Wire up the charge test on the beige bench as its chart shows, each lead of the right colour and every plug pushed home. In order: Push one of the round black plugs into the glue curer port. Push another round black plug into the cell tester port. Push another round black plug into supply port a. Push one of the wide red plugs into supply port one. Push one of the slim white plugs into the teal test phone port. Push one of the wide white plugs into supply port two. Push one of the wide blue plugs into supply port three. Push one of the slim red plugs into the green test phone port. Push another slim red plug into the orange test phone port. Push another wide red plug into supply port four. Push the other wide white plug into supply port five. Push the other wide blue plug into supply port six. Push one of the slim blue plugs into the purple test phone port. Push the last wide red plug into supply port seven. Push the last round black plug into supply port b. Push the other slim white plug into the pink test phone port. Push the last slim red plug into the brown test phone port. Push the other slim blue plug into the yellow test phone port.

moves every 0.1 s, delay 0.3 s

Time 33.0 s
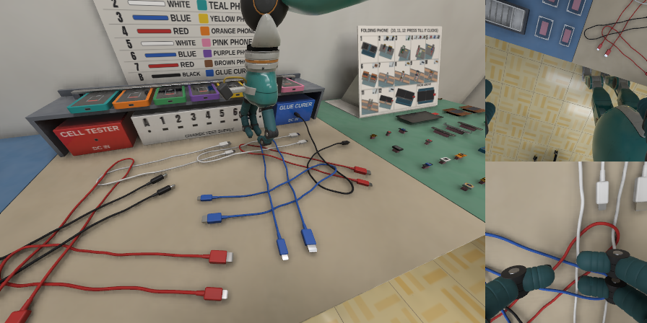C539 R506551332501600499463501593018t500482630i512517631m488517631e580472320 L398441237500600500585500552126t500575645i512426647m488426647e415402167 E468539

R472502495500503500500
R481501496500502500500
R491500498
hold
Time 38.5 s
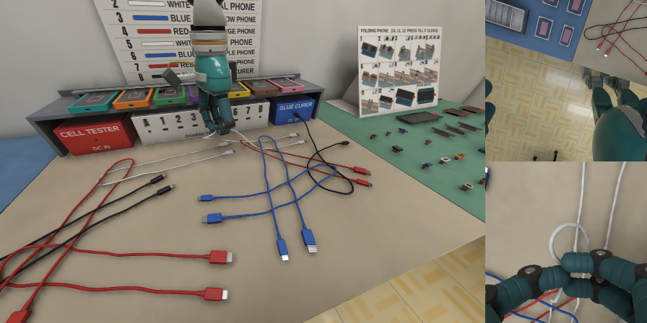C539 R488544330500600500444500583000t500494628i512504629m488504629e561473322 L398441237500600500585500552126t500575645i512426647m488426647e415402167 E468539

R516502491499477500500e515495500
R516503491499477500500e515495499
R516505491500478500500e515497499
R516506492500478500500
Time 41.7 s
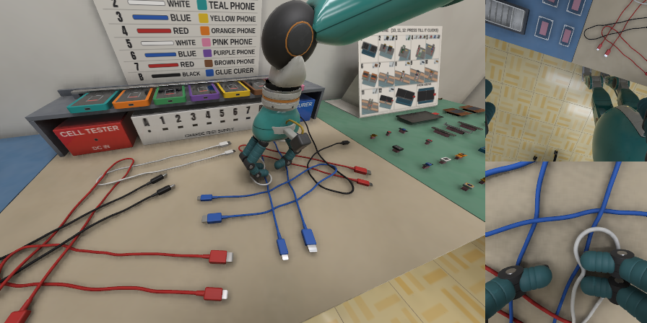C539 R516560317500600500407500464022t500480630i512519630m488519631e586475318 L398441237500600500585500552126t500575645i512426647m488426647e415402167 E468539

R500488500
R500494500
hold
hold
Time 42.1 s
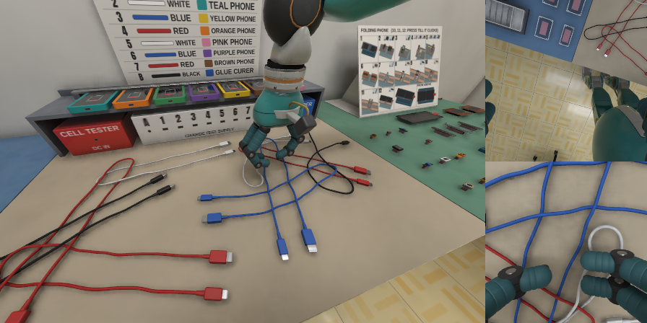C539 R515554317500600500407500464022t500480630i512519630m488519631e587470318 L398441237500600500585500552126t500575645i512426647m488426647e415402167 E468539

R500500501500499500500
hold
R500500500
R500500500500501500500
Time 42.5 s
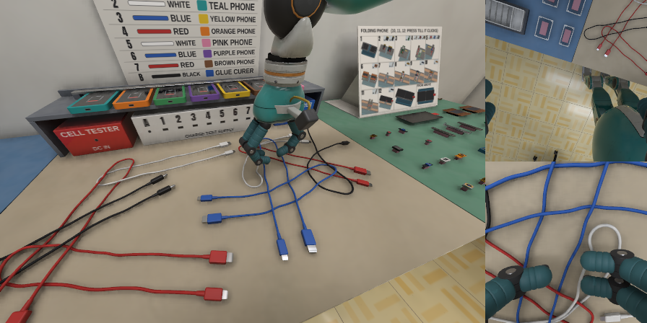C539 R516552317500600500407500464022t500480630i512519630m488519631e587469318 L398441237500600500585500552126t500575645i512426647m488426647e415402167 E468539

R503500501500506500500
R506500502500511500500
R511500503500519500500
R516499504500526500500t500501500
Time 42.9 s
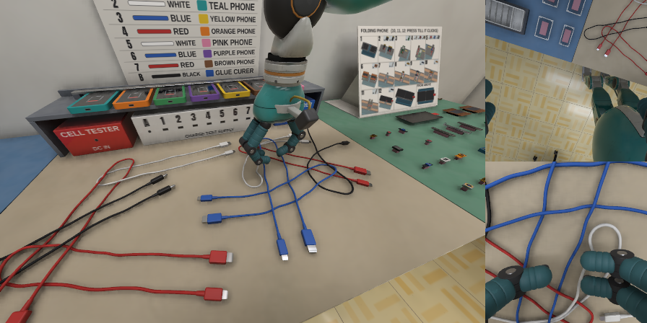C539 R516552317500600500407500463022t500480630i512519630m488519631e587469318 L398441237500600500585500552126t500575645i512426647m488426647e415402167 E468539

R520499505500532500500i500499500m500499500
R522499505500537500500
R522499506500539499500
R523500506500540499500
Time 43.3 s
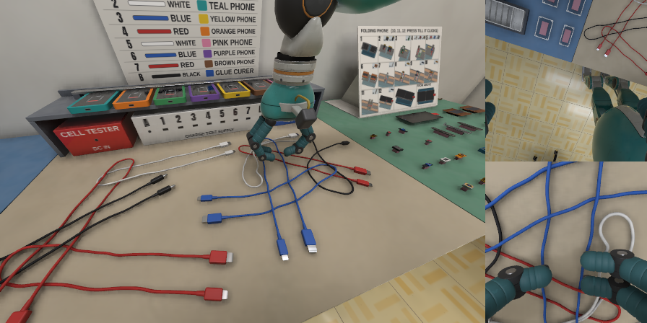C539 R520552318500600500401500490022t500480629i512519630m488519631e591469317 L398441237500600500585500552126t500575645i512426647m488426647e415402167 E468539

R523500506500540500500e518491491
R523499506500539500500
R522499506500538500500
R521499505500535500500
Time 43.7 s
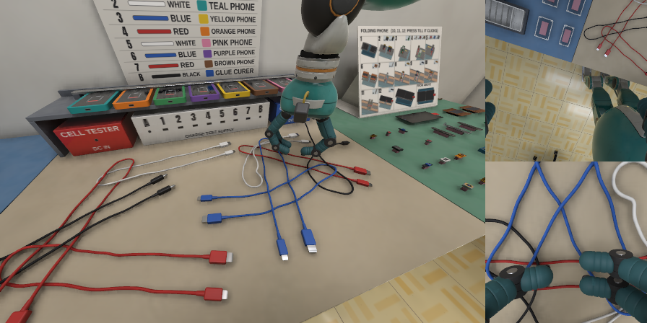C539 R530552321501600500411500546021t500481629i512518630m488518631e600467313 L398441237500600500585500552126t500575645i512426647m488426647e415402167 E468539

R517499505500530500500
R514500504500525500500
R510500503500518500500
R507500502500512500500
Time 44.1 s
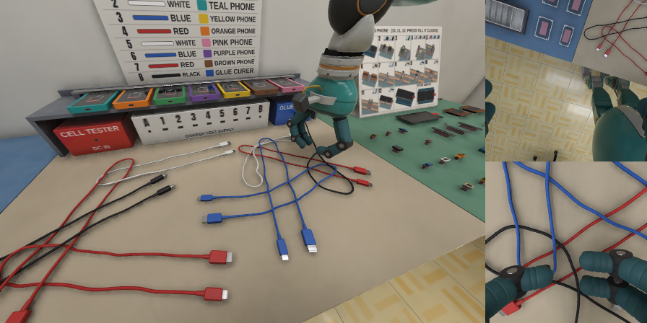C539 R540551323500600500450500586021t500481629i512518630m488518631e607463309 L398441237500600500585500552126t500575645i512426647m488426647e415402167 E468539

R504500501500506500500
hold
hold
hold
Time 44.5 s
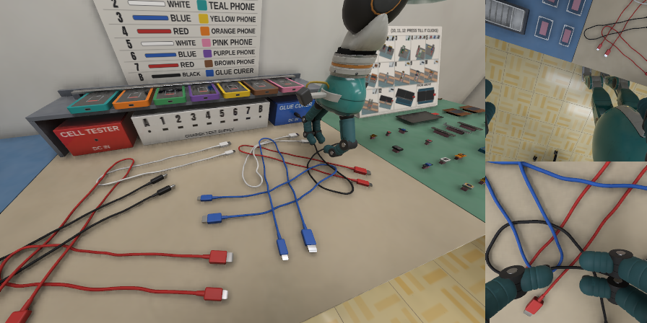C539 R544551324500600500477500597021t500481629i512518630m488518631e610461306 L398441237500600500585500552126t500575645i512426647m488426647e415402167 E468539

B500501503
B501504513
B503508527
B505512541
B506515553
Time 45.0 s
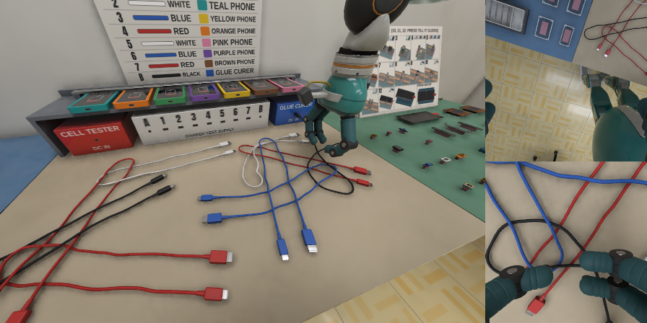C540 R545551324500600500478500598021t500481629i512518630m488518631e610461306 L398441237500600500585500552126t500575645i512426647m488426647e415402167 E468539

B506518562
B506520568
B507522572
B507522573
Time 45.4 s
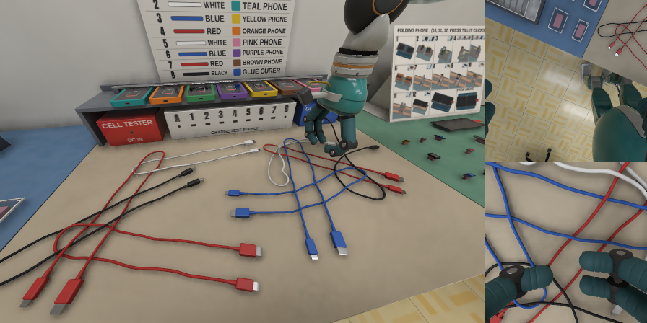C540 R545551324500600500478500598021t500481629i512518630m488518631e610461306 L398441237500600500585500552126t500575645i512426647m488426647e415402167 E468539

R499500500 B507521571
B506519566
B506517558
B505514547
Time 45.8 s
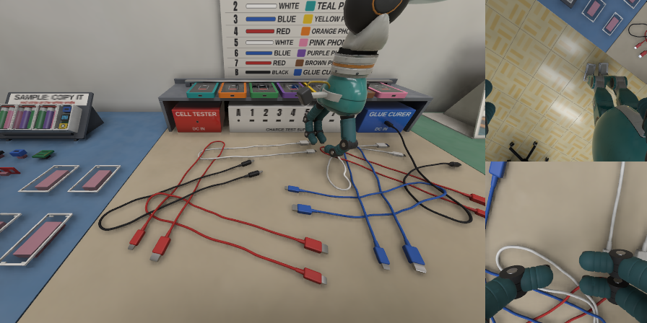C539 R545551324500600500478500598021t500481629i512518630m488518631e611461306 L398441237500600500585500552126t500575645i512426647m488426647e415402167 E468539

B503510535
B502506522
hold
hold
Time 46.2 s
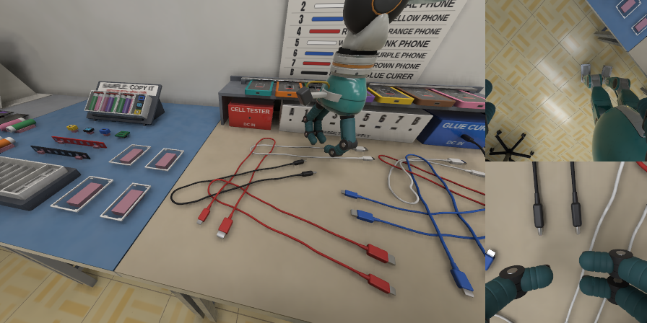C539 R545551324500600500478500598021t500481629i512518630m488518631e611461306 L398441237500600501585500552126t500575645i512426647m488426647e415402167 E468539

hold
hold
hold
R498503495502501500500
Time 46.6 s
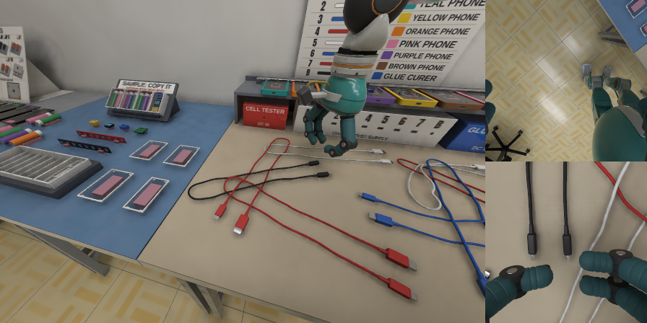C539 R545551324500600500478500598021t500481629i512518630m488518631e610461306 L398441237500600500585500552126t500575645i512426647m488426647e415402167 E468539

R496508490503501501500
R494513484505502501500
R493516480507503501500
R493517480506502502500
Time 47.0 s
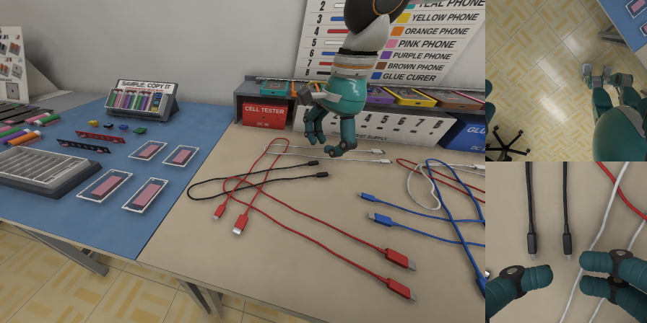C539 R544552324500600501479499598021t500481629i512518630m488518631e611462306 L398441237500600500585500552126t500575645i512426647m488426647e415402167 E468539

R494517484505502502500
R497514491
R499511496501500500500
R500506496
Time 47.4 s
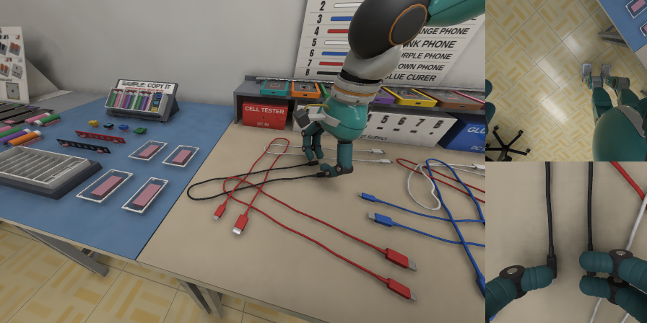C539 R541558316498600509482491598020t500481629i512518630m488518631e610466307 L398441237500600500585500552126t500575645i512426647m488426647e415402167 E468539

R501502492
R502500489
R502500490
R501500494
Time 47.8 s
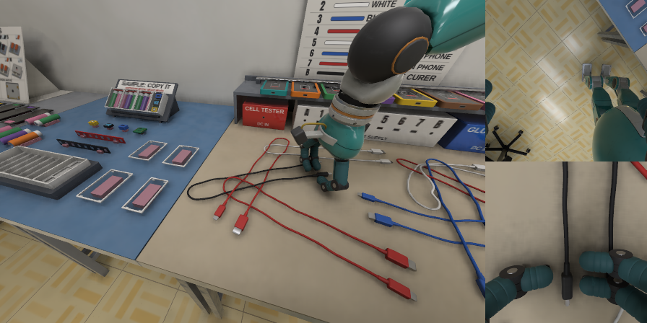C539 R540563313498599512483488598020t500481629i512518630m488518631e609471307 L398441237500600500585500552126t500575645i512426647m488426647e415402167 E468539

R501500499499500500500
R502499503494500498500
R502498506489500497500
R501498505491500499500
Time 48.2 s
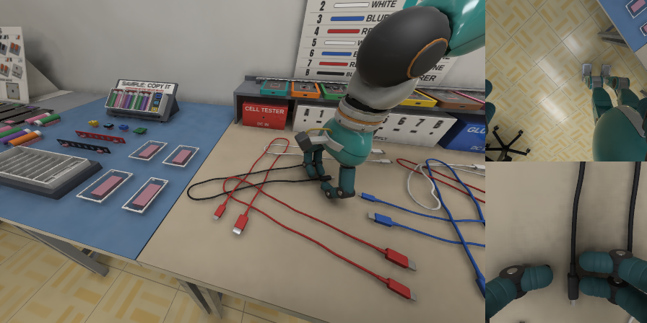C539 R541563309498599512483488598021t500481629i512518630m488518631e609471307 L398441237500600500585500552126t500575645i512426647m488426647e415402167 E468539

R500500502496500500500
hold
hold
R500501501500502500500
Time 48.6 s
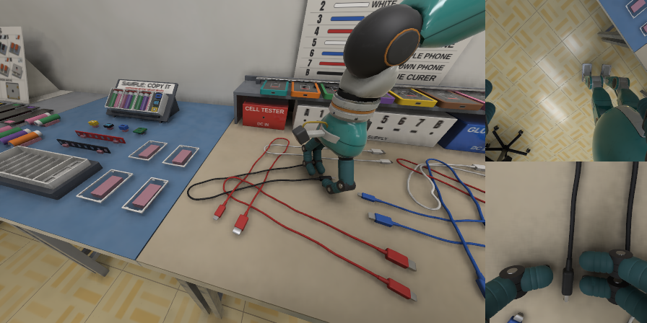C540 R542562311500600501483499598020t500481629i512518630m488518631e609469307 L398441237500600500585500552126t500575645i512426647m488426647e415402167 E468539

R499504501500504500500
R499505501500505500500
R500504501500504500500
R500502501
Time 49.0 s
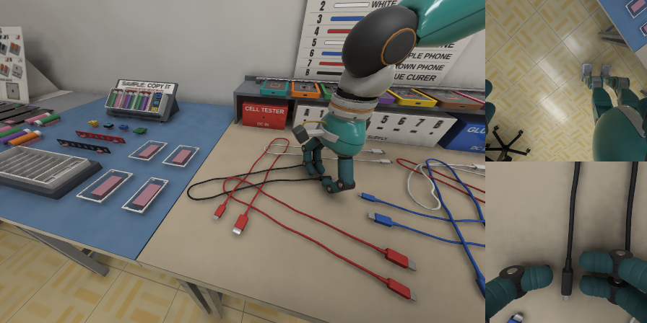C539 R542563311500600500484500599020t500481629i512518630m488518631e608470308 L398441237500600500585500552126t500575645i512426647m488426647e415402167 E468539

R500502500500501500500
hold
R500502500i500500501
Rt500503501i500496501m500496501
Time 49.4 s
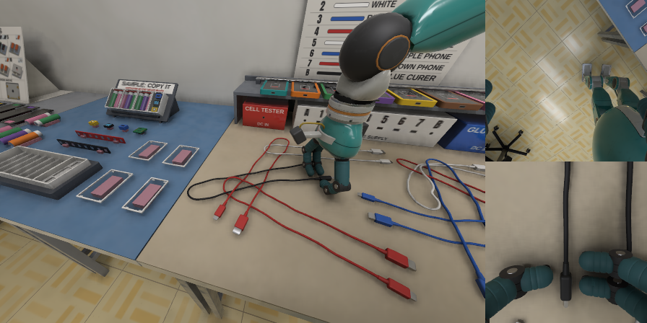C539 R541564311500600500489500599020t500481629i512518630m488518630e608471308 L398441237500600500585500552126t500575645i512426647m488426647e415402167 E468539

Rt500504500
R500501500t500504500i500495500m500495500
R500501500500500500500t500502499i500498499m500498499
Rt500507496i500493497m500493497
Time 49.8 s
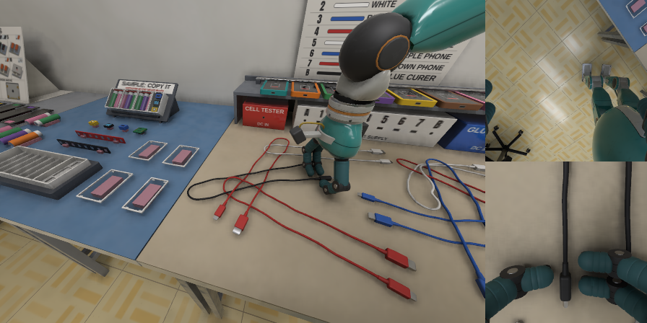C539 R541564312500600500490500599018t500482629i512517631m488517631e608471308 L398441237500600500585500552126t500575645i512426647m488426647e415402167 E468539

Rt500512492i500490494m500490494
Rt500511494i500491496m500491496
Rt500513493i500490495m500489494
Ri500490496
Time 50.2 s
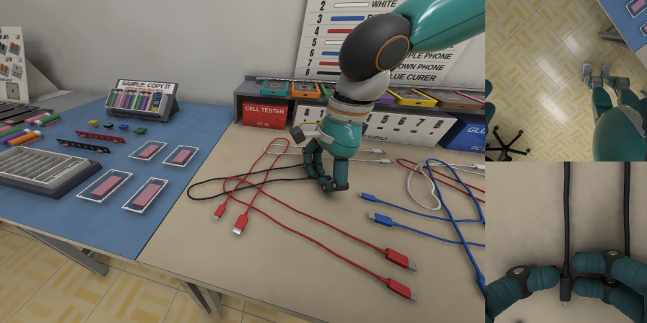C539 R541564312500600500490500599007t500488627i512511629m488511629e608471308 L398441237500600500585500552126t500575645i512426647m488426647e415402167 E468539

Rt500513492i500490495m500487494
Rt500513492i500489495
R500498500i500490495
R500495500t500510495i500493497m500490496
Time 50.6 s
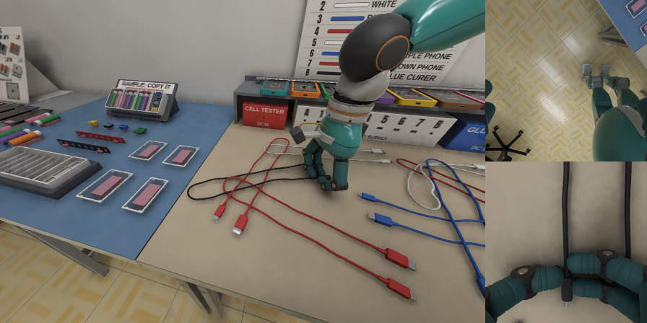C539 R541564311500600500490500599003t500490628i512509628m488511629e608471308 L398441237500600500585500552126t500575645i512426647m488426647e415402167 E468539

R500489500t500510494i500493496m500489495
R500484500i500492496
R501481499
R501481499
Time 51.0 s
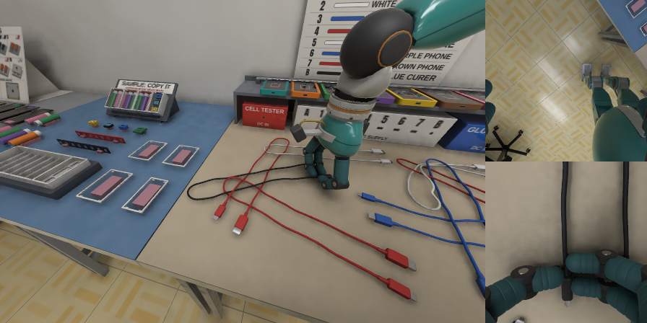C539 R541562311500600500490500599003t500489628i512508629m488511630e608470308 L398441237500600500585500552126t500575645i512426647m488426647e415402167 E468539

R500484500
R500488500
R500493500
R500497500
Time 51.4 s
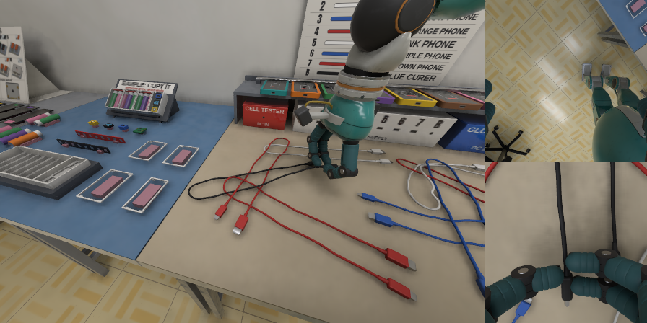C539 R541554311500600500490500599003t500489628i512508629m488511631e610466307 L398441237500600500585500552126t500575645i512426647m488426647e415402167 E468539

hold
hold
R496498506500495500500
R491496514500488500500
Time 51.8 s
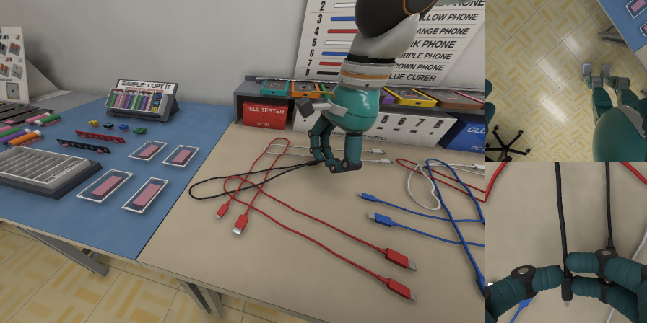C539 R541552311500600500490500599003t500489628i512508629m488511631e610464306 L398441237500600500585500552126t500575645i512426647m488426647e415402167 E468539

R485494524500480500500e487499509
R481493531500473500500
R476492536500467500500
R472495538500464499500t500512493i500491495m500488494
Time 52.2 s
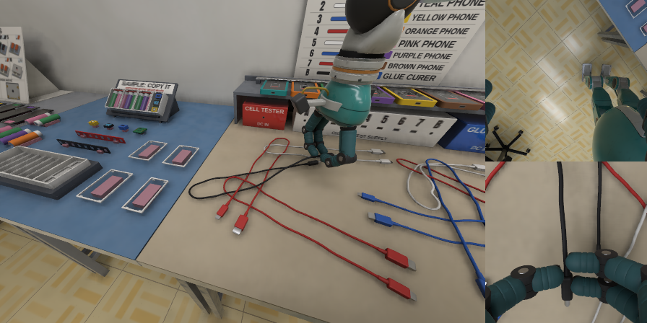C539 R539551316500600500477500597003t500489628i512508629m488511631e609464307 L398441237500600500585500552126t500575645i512426647m488426647e415402167 E468539

R469499537501464499500t500513492i500490495m500487493
R467504533502465499500t500515490i500489494m500486492
R468507530502466499500i500488493m500485491
R470508529502468499500t500516489e466509511
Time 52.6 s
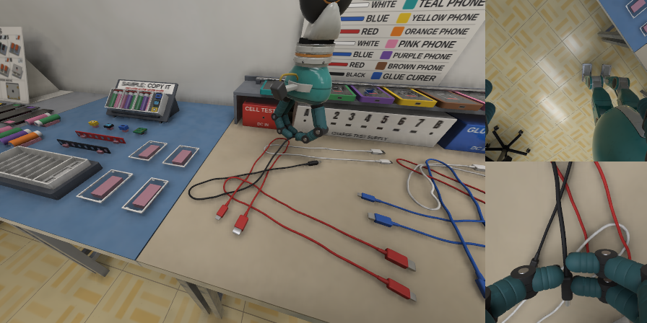C539 R528548331501600500434500575003t500489629i512508629m488511631e599466313 L398441237500600500585500552126t500575645i512426647m488426647e415402167 E468539

R477508529502474500500e472506508
R484508529502481500500
R494508530502489500500
R501508528501495500500
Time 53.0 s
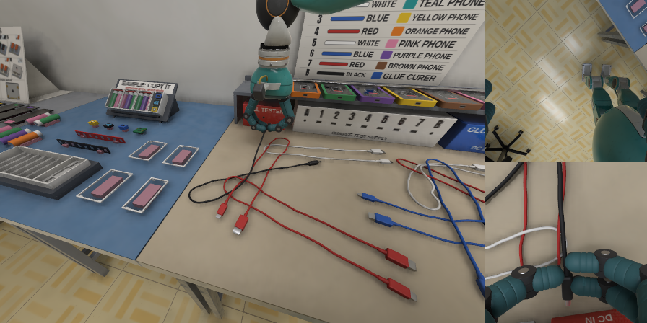C539 R515551345502600503406500535002t500490629i512508629m488511631e584471319 L398441237500600500585500552126t500575645i512426647m488426647e415402167 E468539

R504506522t500513492i500491495m500487493
R504504515t500511493i500492496m500488494
R503502508
hold
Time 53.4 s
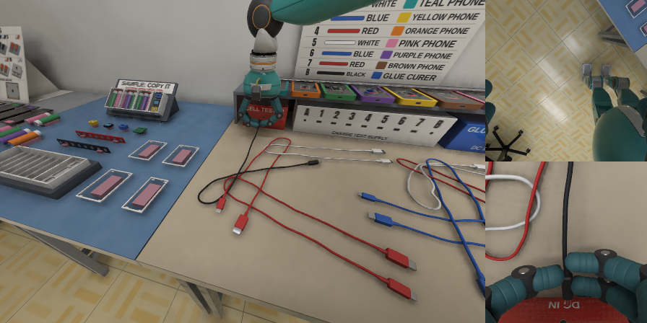C539 R513554357502600504402501521002t500490629i512508629m488511631e576474321 L398441237500600500585500552126t500575645i512426647m488426647e415402167 E468539

hold
hold
hold
E498500
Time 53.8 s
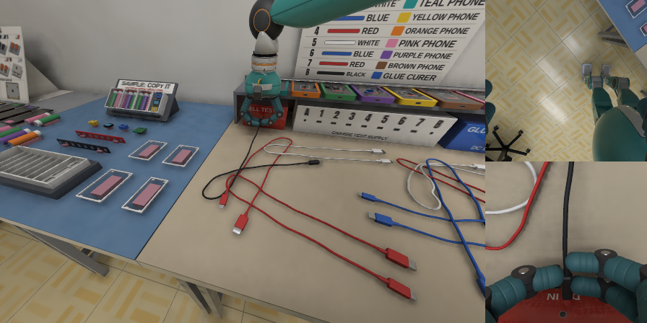C539 R514555360501600504402500521003t500489629i512508630m488511631e575475321 L398441237500600500585500552126t500575645i512426647m488426647e415402167 E468539

E484500
E462500
E445500
E448500
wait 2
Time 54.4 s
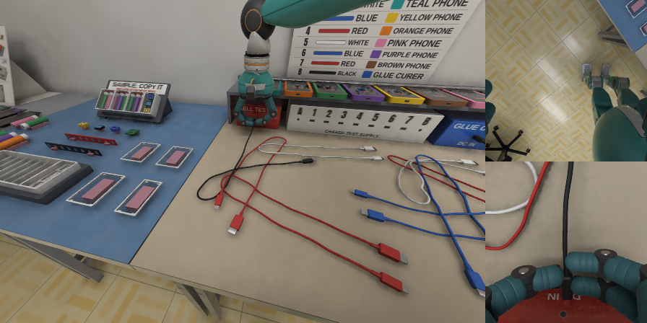C539 R506555361501600505401500515003t500489629i512508630m488511631e570475325 L398441231500600500582500557126t500575645i512426647m488426647e419402162 E465539

hold
hold
hold
hold
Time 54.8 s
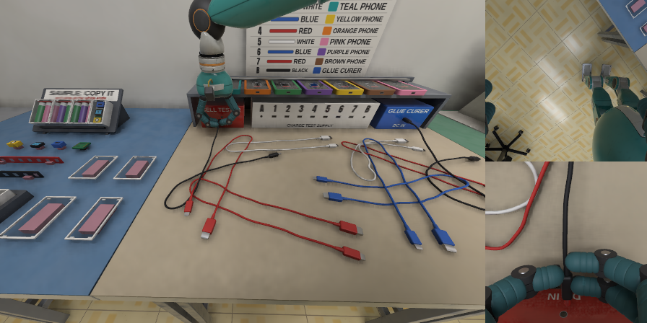C539 R483555360500600505400500498003t500489629i512508630m488511631e552475336 L399441213500600500571500571126t500575645i512426647m488426647e432402149 E454539

hold
R500500502
R501500504500500501500
R502500505499501501500
R503500505
hold
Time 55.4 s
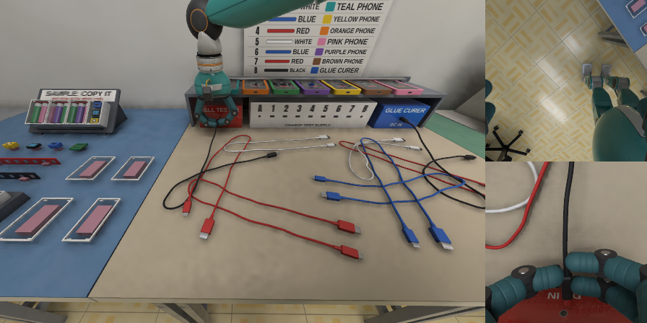C539 R482555360500600505400500497003t500489629i512508630m488511631e551475336 L399441213500600500570500571126t500575645i512426647m488426647e432402149 E454539

hold
hold
hold
R500500502
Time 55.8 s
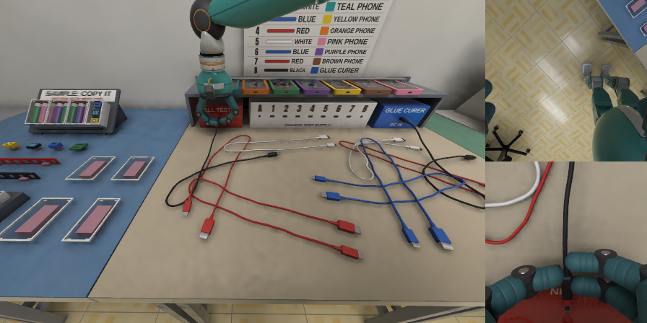C539 R483555362499600504400500498003t500489629i512508630m488511631e552475336 L399441213500600500570500571126t500575645i512426647m488426647e432402148 E454539

R500499503
R500500504
R500501504
R500501503
